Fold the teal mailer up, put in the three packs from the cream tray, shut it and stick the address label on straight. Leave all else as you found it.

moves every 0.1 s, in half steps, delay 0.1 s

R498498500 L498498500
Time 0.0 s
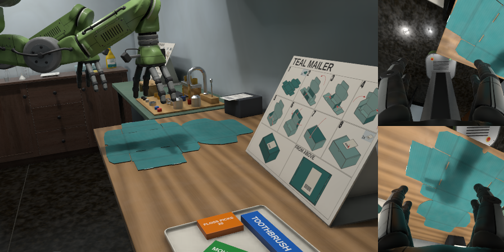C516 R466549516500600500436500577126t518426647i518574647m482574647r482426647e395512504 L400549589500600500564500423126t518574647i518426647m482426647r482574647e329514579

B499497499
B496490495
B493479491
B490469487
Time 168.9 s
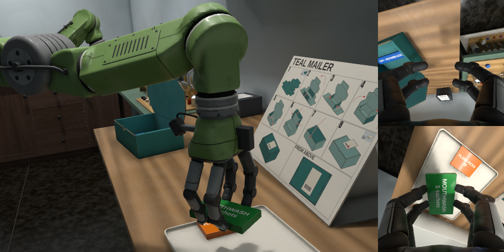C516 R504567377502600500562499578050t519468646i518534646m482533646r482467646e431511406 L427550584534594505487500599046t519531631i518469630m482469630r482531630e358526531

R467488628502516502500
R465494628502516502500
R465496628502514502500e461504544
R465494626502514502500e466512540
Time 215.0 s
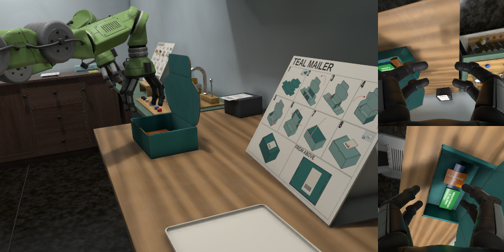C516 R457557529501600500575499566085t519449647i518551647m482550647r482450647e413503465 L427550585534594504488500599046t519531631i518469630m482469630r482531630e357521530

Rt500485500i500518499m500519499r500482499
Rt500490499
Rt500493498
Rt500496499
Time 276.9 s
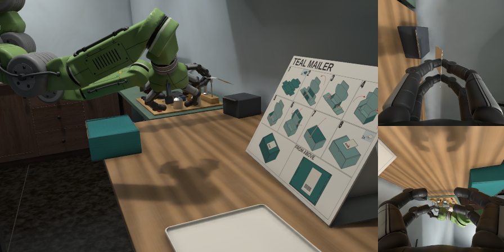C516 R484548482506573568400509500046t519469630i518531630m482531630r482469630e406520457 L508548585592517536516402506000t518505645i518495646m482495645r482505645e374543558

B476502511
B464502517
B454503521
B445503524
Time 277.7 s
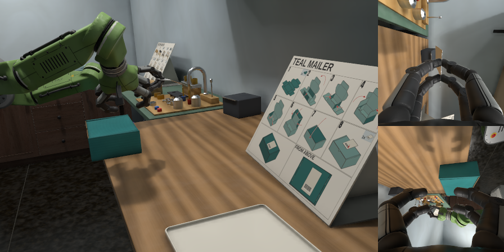C516 R445548486497573569401509487046t519469630i518531630m482531630r482469630e373520451 L456547592586517548515401508000t518505645i518495646m482495645r482505645e327543547

B446503524
B454503520
B464502516
B476502511
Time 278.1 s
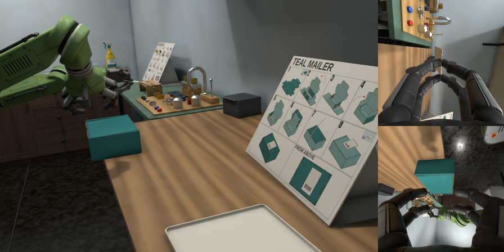C516 R427547486494573568402509481046t519469630i518531630m482531630r482469630e359520448 L432547593583517553514401509000t518505645i518495646m482495645r482505645e308543541

Lt500475484i500536473m500531479r500468479 B489501506
hold
hold
hold
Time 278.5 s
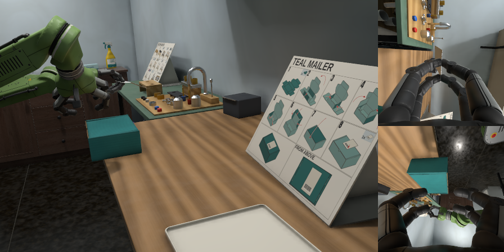C516 R424548487492573568402509480046t519469630i518531630m482531630r482469630e354520447 L427548593582517554514402510000t518505645i518495646m482495645r482505645e301543539

hold
hold
hold
hold
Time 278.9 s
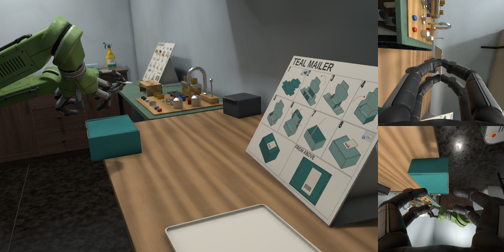C516 R424547487492573568403509480046t519469630i518531630m482531630r482469630e354520447 L427547593582517554514401509000t518505645i518495646m482495645r482505645e301543538

hold
hold
R486510539481504483500 L498498500
R470520576462508468500 L494496500
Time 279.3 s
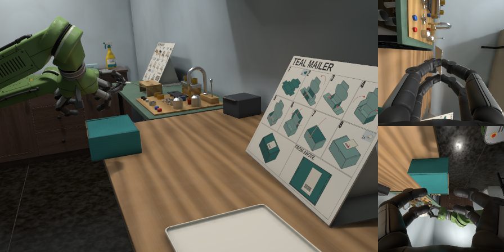C516 R424548488494574567403510480046t519469630i518531630m482531630r482469630e354520447 L427548593582517554514402509000t518505645i518495646m482495645r482505645e301543539

R461522590456510461500
R463522590456510461500
R467524588456510461500 L498498500
R471526584456508463500
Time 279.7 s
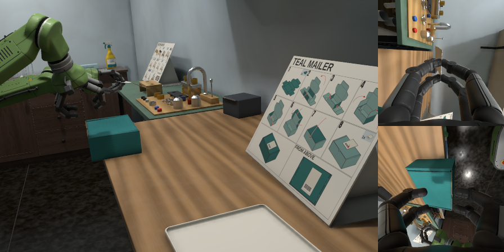C516 R418554507521590538407531480046t519469630i518531630m482531630r482469630e341529453 L426547593582517554514401510000t518505645i518495646m482495645r482505645e301543538

R474532576462508468500
R478540565472506474500
R483550547485502483500
R486556533
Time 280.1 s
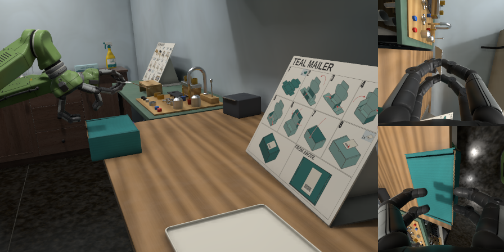C516 R413564523543589513415545474046t519469630i518531630m482531630r482469630e338533460 L427547593582517554514401510000t518505645i518495646m482495645r482505645e301543538

R493556524
R499550520
R509532516
R519514511
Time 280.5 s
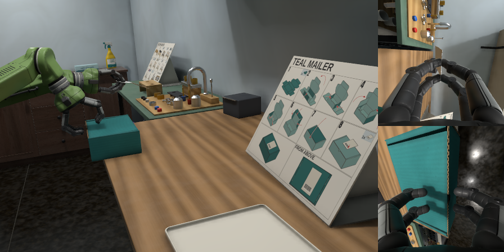C516 R413574528544589513415545474046t519469630i518531630m482531630r482469630e338535461 L427547593582517554514401510000t518505645i518495646m482495645r482505645e301543538

R527504508
R531498508
R533498508
R535500508
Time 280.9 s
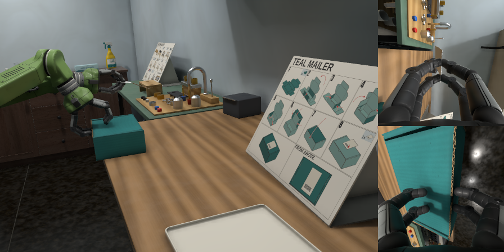C516 R420575530543589513415545474046t519469630i518531630m482531630r482469630e343534465 L427547593582517554514401510000t518505645i518495646m482495645r482505645e301543539

R535498510
R535498510
R535498510
R531492508
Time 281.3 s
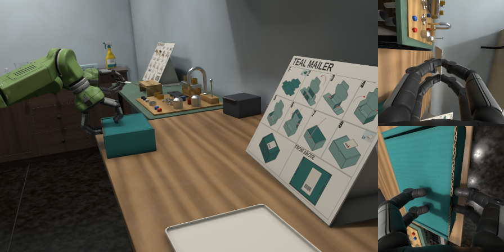C516 R428575533543589513415545474046t519469630i518531630m482531630r482469630e348533470 L427547593582517554514401510000t518505645i518495646m482495645r482505645e301543538

R514472497
R501452486
R516444469 Lt500475483i500537472m500530480r500469480
R541444456
